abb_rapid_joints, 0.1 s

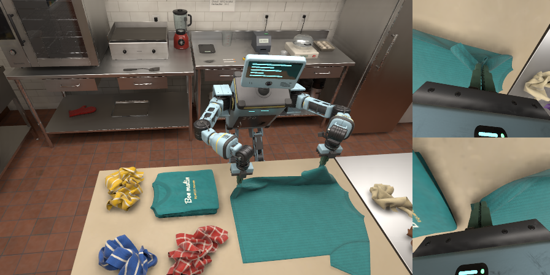R joints 124 33 -84 75 90 -98 42, 618 -227 922, 1 -1 -100, 0 100 -1, 3. L joints 135 31 -86 72 -83 104 -139, 608 226 1016, 0 0 -100, 1 100 0, 4. Torso joints 341. Base. Camera 1452 -532 2004, -74 10 -67, 11 99 3
T_ROB_R: MoveAbsJ [124.2,32.7,-84.2,74.7,89.5,-97.6,42.0], vmax, fine, tool0;
T_ROB_R: g_MoveTo 2.8;
T_ROB_L: MoveAbsJ [134.9,31.4,-85.6,71.7,-82.7,104.4,-138.8], vmax, fine, tool0;
T_ROB_L: g_MoveTo 4.3;
Set_torso [341.3];
Set_base [0.0,0.0,0.0];

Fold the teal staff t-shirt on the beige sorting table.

T_ROB_R: MoveAbsJ [124.3,31.4,-84.2,72.0,89.1,-97.6,40.6], vmax, fine, tool0;
T_ROB_R: g_MoveTo 0.0;
T_ROB_L: MoveAbsJ [134.9,28.7,-85.9,65.8,-83.9,104.3,-142.2], vmax, fine, tool0;
T_ROB_L: g_MoveTo 6.5;
Set_base [0.0,0.1,0.0];
